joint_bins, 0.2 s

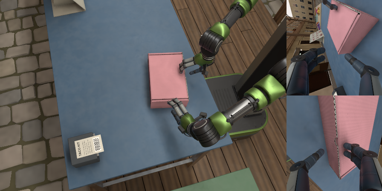R joints -40 4 81 5 -90 47, 450 27 80, 54 -7 -84, 83 -10 54, 48, tips 0 -34 146, 12 31 147, -12 31 147. L joints 22 16 64 28 -82 -98, 574 231 148, 31 -87 -38, -13 36 -92, 49, tips 0 36 146, 12 -31 147, -12 -31 146. Torso joints 807. Base. Camera 767 598 1105, -7 -42 -90, -99 17 0

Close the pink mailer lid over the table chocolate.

128 128 129 128 128 128 95 128 128 128 128 128 128 128 128 128 128 128 128 128 128 128 94 128 128 128 128 128 128 128 128 128 128 128 128 128
